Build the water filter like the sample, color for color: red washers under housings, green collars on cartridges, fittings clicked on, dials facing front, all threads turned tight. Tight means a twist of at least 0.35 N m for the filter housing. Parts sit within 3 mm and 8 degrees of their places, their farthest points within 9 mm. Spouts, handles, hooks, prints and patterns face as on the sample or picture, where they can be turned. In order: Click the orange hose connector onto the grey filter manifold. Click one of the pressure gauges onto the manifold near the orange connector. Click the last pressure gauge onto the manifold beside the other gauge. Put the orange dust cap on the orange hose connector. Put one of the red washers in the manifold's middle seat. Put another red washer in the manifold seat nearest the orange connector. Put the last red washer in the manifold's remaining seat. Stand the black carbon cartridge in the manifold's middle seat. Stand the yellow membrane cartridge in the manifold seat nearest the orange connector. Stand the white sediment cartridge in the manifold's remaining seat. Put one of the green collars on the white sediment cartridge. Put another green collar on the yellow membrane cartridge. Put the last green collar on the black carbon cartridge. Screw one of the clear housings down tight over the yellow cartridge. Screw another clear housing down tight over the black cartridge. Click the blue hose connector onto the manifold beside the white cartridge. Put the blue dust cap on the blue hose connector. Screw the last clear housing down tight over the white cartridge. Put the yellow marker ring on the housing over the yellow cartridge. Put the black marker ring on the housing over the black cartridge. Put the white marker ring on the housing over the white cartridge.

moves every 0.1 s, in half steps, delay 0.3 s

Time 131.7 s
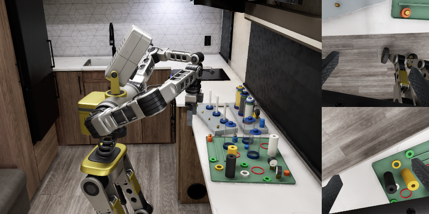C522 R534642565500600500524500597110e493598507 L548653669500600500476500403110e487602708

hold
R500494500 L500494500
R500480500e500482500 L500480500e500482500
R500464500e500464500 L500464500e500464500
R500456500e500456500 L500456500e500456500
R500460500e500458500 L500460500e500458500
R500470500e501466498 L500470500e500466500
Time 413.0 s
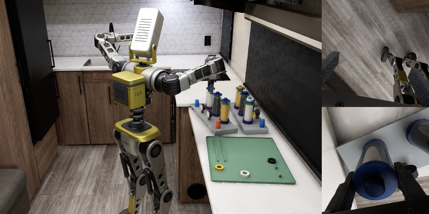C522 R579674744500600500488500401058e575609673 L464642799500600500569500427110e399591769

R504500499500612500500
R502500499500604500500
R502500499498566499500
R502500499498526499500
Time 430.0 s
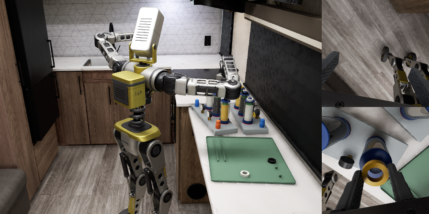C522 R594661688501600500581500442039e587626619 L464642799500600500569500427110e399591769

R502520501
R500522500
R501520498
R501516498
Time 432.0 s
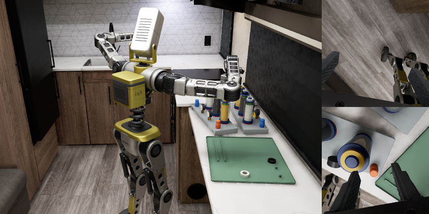C522 R600660674500600500571500429050e583625607 L464642799500600500568500427110e399591769

R540548408500532500500
R540548408500532500500
R540550408498532499500
R540550408498532499500
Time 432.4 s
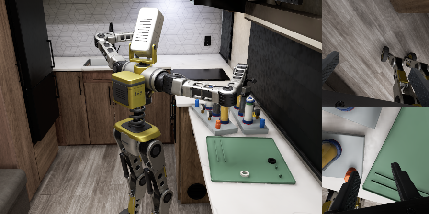C522 R609668653500600500551500414050e575625591 L464642799500600500569500427110e399591769

R540550408500530500500
R540548408500530500500
R538550407500532500500
R539550409500532500500
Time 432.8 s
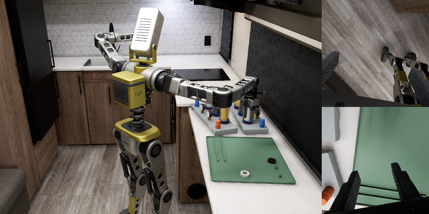C522 R618679633500600500530500404050e568623582 L464642799500600500568500427110e399591769

R540548408500532500500
R539548409498532499500
R540550408498532499500
R538548415500530500500
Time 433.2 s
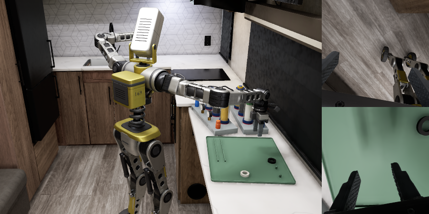C522 R627690613499600500506500400050e565622579 L464642799500600500568500427110e399591769

R533540424501526498500
R526530441499520498500
R516520461498514499500
R508512479
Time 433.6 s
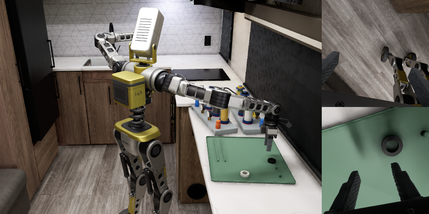C522 R635700595499600500484500401050e567624581 L464642799500600500568500427110e399591769

R504504493500502500500
R501500498
hold
hold
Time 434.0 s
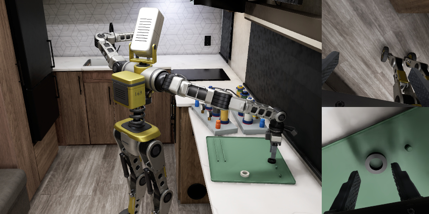C522 R637703589500600500477500403050e569626583 L464642799500600500568500427110e399591769

R500510500
R500520500
R501532498
R501536498
R500530500
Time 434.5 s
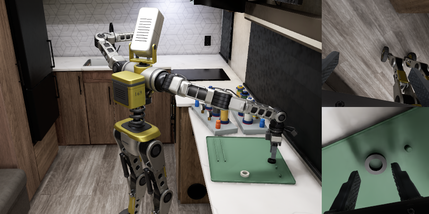C522 R637704589500600500477500403050e569626584 L464642799500600500568500427110e399591769

R500518500
R500508500
hold
hold
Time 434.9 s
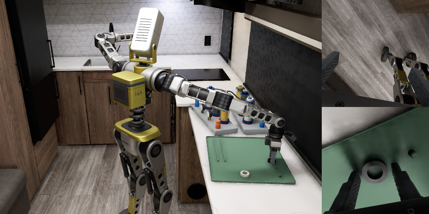C522 R637710589500600500477500403050e571629585 L464642799500600500568500427110e399591769

R500500500
R500500500500500500481
hold
hold
hold
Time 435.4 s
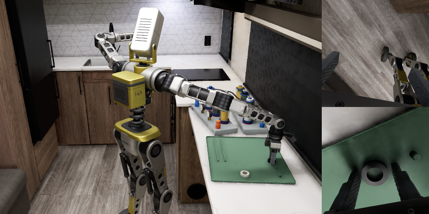C522 R637711589500600500477500403041e571629585 L464642799500600500568500427110e399591769

R500498500
R499486504500498500492
R496468513500496500500
R488450534500490500500
R477438556500484500500
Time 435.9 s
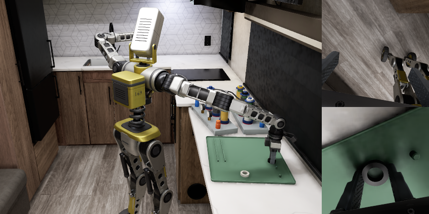C522 R637710589500600500478500402038e570628585 L464642799500600500568500427110e399591769

R470440574500478500500
R467448584500474500500
R467452588502472501500
R467452590502472501500
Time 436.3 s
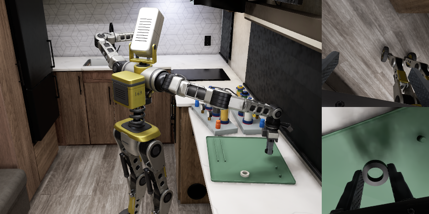C522 R633698600500600499489499401038e566623580 L464642799500600500568500427110e399591769

R465454590499474502500
R465454590499474502500
R465454590502472501500
R465454590502472501500
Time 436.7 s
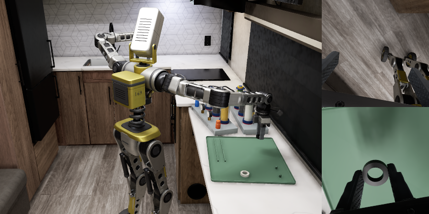C522 R625688619500600499509499400038e566622580 L464642799500600500568500427110e399591769

R465454590500472500500
R465452590500472500500
R465452590499474502500
R465452590499474502500
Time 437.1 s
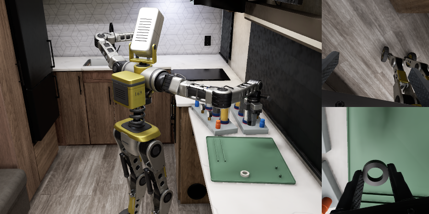C522 R618678638500600500530500405038e570624584 L464642799500600500568500427110e399591769

R465454590500472500500e538504555
R465454590502472501500e536498561
R465456590502472501500e536500569
R464462592500472500500e535504579
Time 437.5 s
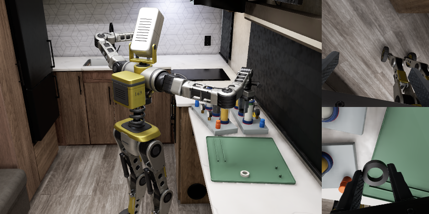C522 R610668658500600499549499413038e578627595 L464642799500600500568500427110e399591769

R463472595500472500500e530496580
R463482597500470500500e526480581
R462490599500470500500e521476583
R460496599502470501500e514474586
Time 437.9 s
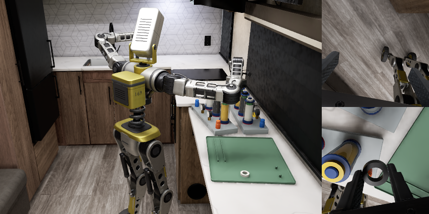C522 R602659678500600500566500425038e585627611 L464642799500600500568500427110e399591769

R460502599502470501500e508476584
R463504597500470500500
R466508586500474500500
R473510571502478501500
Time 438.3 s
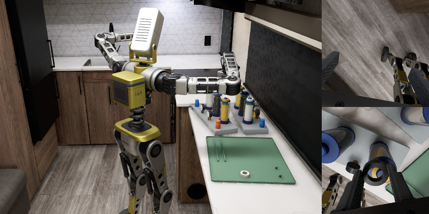C522 R594658699500600500581500442038e588621630 L464642799500600500568500427110e399591769

R481510549502484501500
R489508530500490500500
R496504513
hold
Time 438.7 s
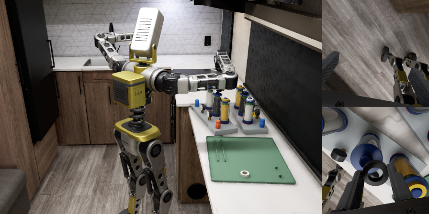C522 R588660714500600500590500456038e587621644 L464642799500600500568500427110e399591769

R500500500
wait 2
R500508500
R500516500
R501520498502500501500
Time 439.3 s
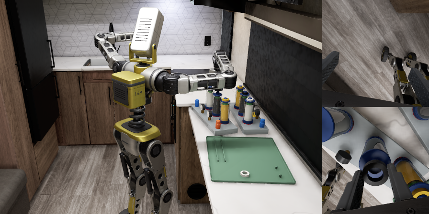C522 R587660716500600500591500457038e587621646 L464642799500600500568500427110e399591769

R501520498
R500520500
R500516500501500498500
R500510500
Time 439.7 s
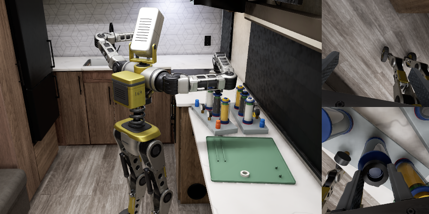C522 R587664716500600501591501458038e587623645 L464642799500600500568500427110e399591769

hold
hold
R500502500500500500512
hold
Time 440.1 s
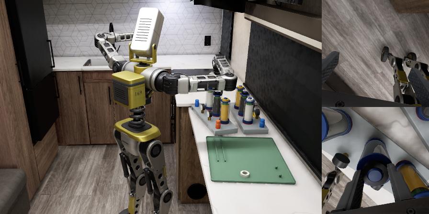C522 R587666716501600501591500458038e587624645 L464642799500600500569500427110e399591769

hold
hold
R501490498
R500474494500502500500
R501464475500506500500
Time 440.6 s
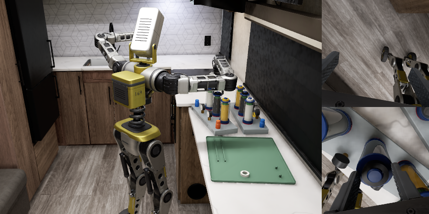C522 R587667716501600501591500458050e587624645 L464642799500600500568500427110e399591769

R503464449500512500500
R506472423500516500500
R506486402499520502500
R507498392499524502500
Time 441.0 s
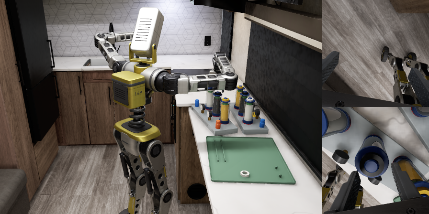C522 R587660711501600501588500453050e588622640 L464642799500600500568500427110e399591769

R506502389498524501500
R505506391498524499500
R507514392500524500500
R507524393500524500500
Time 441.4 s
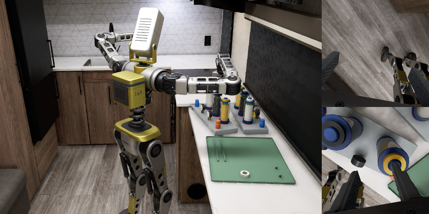C522 R589659688500600501580500439050e587622619 L464642799500600500568500427110e399591769

R506532395499522502500
R506536397498522501500
R507538398498522499500
R508540396500522500500
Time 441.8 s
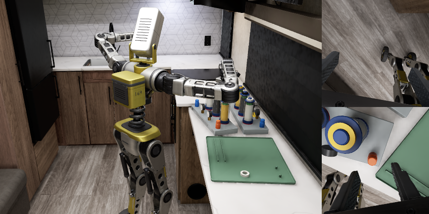C522 R590663665501600501568500426050e578623595 L464642799500600500568500427110e399591769

R506540395500522500500
R506538397500524500500e423488435
R506538397500524500500e421492443
R507538398500522500500e426492455
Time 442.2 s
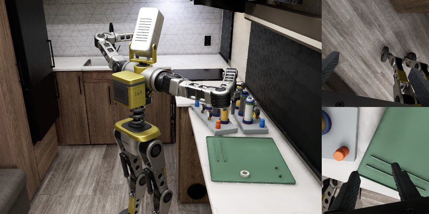C522 R592672643501600501555500416050e562621577 L464642799500600500568500427110e399591769

R507538398500522500500e428486462
R506538397500522500500e432486469
R506538395498522499500e438488475
R506540397498522501500e447492480
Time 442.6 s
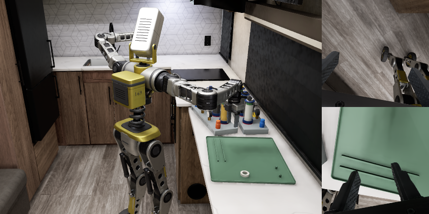C522 R593680621500600501539501408050e546619566 L464642799500600500568500427110e399591769

R507540398500524500500e458496487
R507538398500524500500e462500489
R506538397498522499500
R507538398498522499500
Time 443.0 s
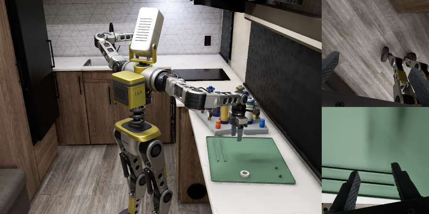C522 R594689599500600501523500403050e534617562 L464642799500600500569500427110e399590769

R506538397500522500500
R506536404500520500500
R504532416500518500500e496512499
R505524435498514499500e500514500
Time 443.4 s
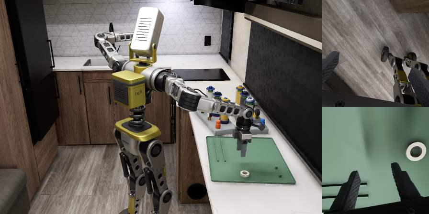C522 R596697576500600500507500400050e530617561 L464642799500600500568500427110e399590769

R504516457498510499500
R502508478500506500500
R500502492
hold
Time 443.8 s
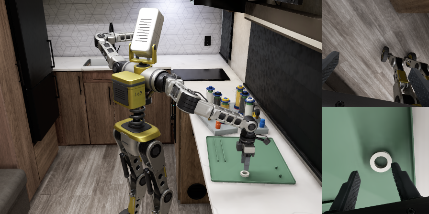C522 R597703562500600500496500400050e530620561 L464642799500600500568500427110e399591769

hold
R500510500
R500520500
R500530500
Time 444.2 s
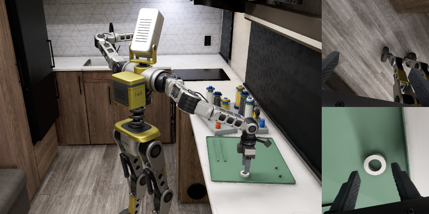C522 R597703561500600500495500400050e530620561 L464642799500600500568500427110e399591769

R500536500
R500530500
R500520500
hold
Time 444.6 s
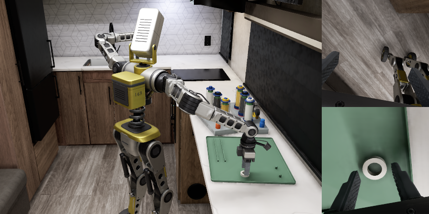C522 R597709561500600500495500400050e532621561 L464642799500600500568500427110e399591769

hold
hold
R500500500498500499481
hold
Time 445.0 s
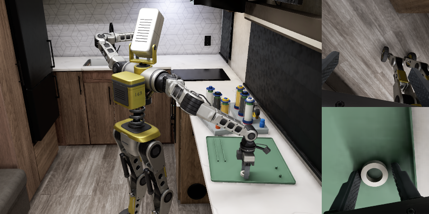C522 R597711561500600500495500400050e533622561 L464642799500600500568500427110e399591769

R500500500500500500500
hold
R499492502500500500492
R500476508500498500500
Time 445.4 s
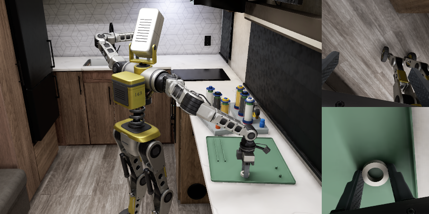C522 R597711561500600500495500400038e533622561 L464642799500600500568500427110e399591769

R496458528500494500500e485492495
R496446557500486500500e478486496
R494444582500480500500e488482498
R490452595499476502500e498484501
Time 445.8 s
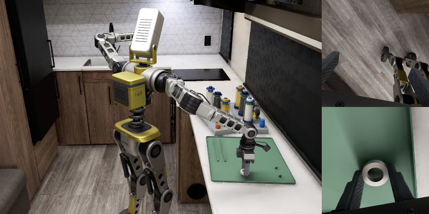C522 R596706563500600500497500400038e531620561 L464642799500600500568500427110e399591769

R491458602502476501500e504492501
R490460605502476501500
R491460606500476500500
R490460605500474500500
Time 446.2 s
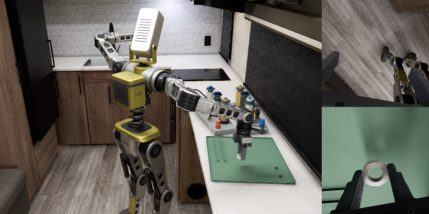C522 R595696583500600499513499401038e530617561 L464642799500600500568500427110e399591769

R492460604502474501500e540510512
R492460604502476501500
R492460604500476500500
R490460605500474500500
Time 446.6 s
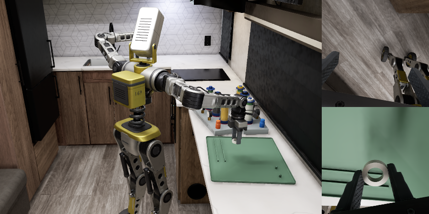C522 R592687605501600500532499405038e536617563 L464642799500600500569500427110e399590769

R490460605501474502500
R490460603501476502500
R492460604500476500500
R491460606500474500500
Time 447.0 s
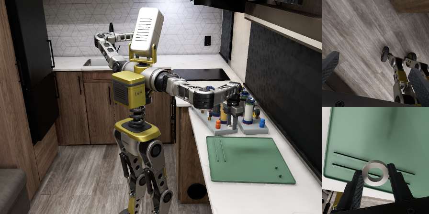C522 R590678628501600500549500413038e550619568 L464642799500600500568500427110e399590769

R490460605500474500500
R490460603502476501500
R492460604502476501500
R492460604500474500500
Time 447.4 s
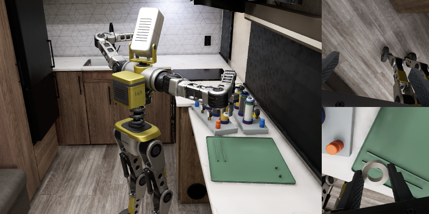C522 R588669651500600500564499423038e568622582 L464642799500600500568500427110e399590769

R490464605500474500500e557494604 Le500502500
R489470607501474498500e546490605
R490478610502474499500e536492611
R490490612502474501500e526494608
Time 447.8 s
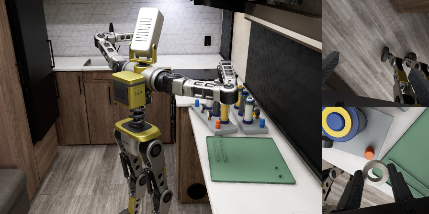C522 R586661673500600500577500437038e582623603 L464642799500600500568500427110e399591769

R492496612500474500500
R490500612501472498500
R489500614502472499500e498480604
R490500612502474501500e490476603
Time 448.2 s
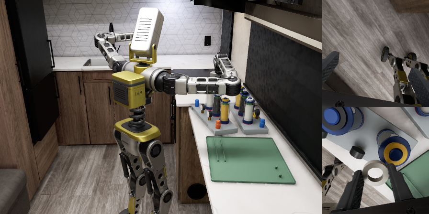C522 R584658697500600500588500453038e588621628 L464642799500600500568500427110e399590769

R492500612502474501500e482484603
R492504612502472499500e474488603
R491506606501474498500e466496600
R493508594501478498500e462498591
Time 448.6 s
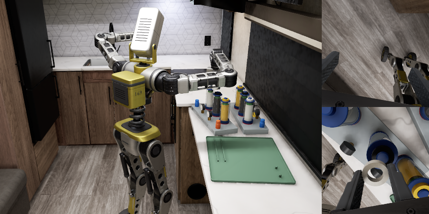C522 R582658721500600500596500472038e586618651 L464642799500600500568500427110e399590769

R493512571502482501500
R499510546502488501500
R501508523
R500504508
